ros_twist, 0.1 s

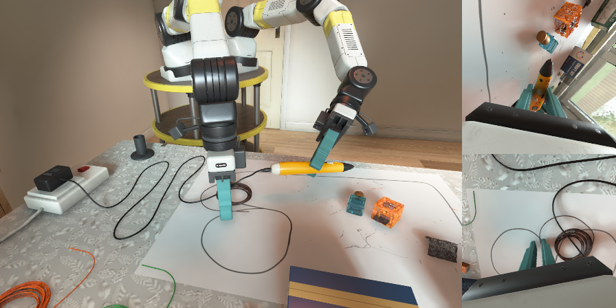R 800 -320 16, 8 -2 -100, -89 44 -8, 13. L 829 -113 69, 33 -80 -51, 55 -27 79, 31. Camera 1188 -504 368, -79 41 -46, 48 88 -4

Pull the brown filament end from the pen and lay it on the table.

right_twist: {linear: {x: -0.014, y: -0.082, z: 0.117}, angular: {x: -0.18, y: -0.20, z: 0.39}}
right_gripper: {position: 0.013}
left_twist: {linear: {x: 0.000, y: 0.000, z: 0.000}, angular: {x: 0.00, y: 0.00, z: 0.00}}
left_gripper: {position: 0.000}
